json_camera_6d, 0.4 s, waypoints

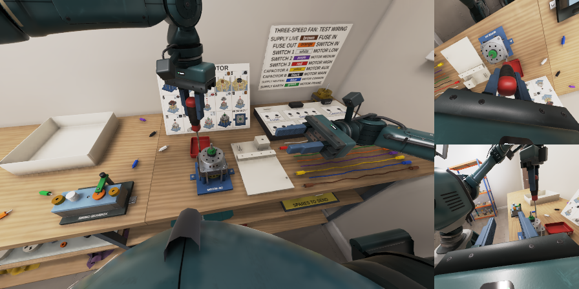R 163 -11 338, -99 12 -12, -16 -70 70, 48. L -61 -86 387, 1 71 71, -88 -32 34, 29. Base. Head -10 45. Camera 471, 0 -71 -71
{"right": {"position": [0.163, -0.011, 0.338], "rotation": [0.001, -0.705, -0.709, -0.164, -0.700, 0.695], "gripper": 0.048}, "left": {"position": [-0.061, -0.086, 0.387], "rotation": [-0.468, 0.627, -0.623, -0.884, -0.324, 0.338], "gripper": 0.029}, "base": [0.000, 0.000, 0.000], "head": [-0.166, 0.785]}

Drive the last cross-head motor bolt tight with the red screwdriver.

{"right": {"position": [0.163, -0.011, 0.338], "rotation": [0.001, -0.704, -0.710, -0.164, -0.700, 0.695], "gripper": 0.048}, "left": {"position": [-0.058, -0.086, 0.388], "rotation": [0.422, 0.636, -0.647, -0.907, 0.305, -0.291], "gripper": 0.000}, "base": [0.000, 0.000, 0.000], "head": [-0.165, 0.785]}
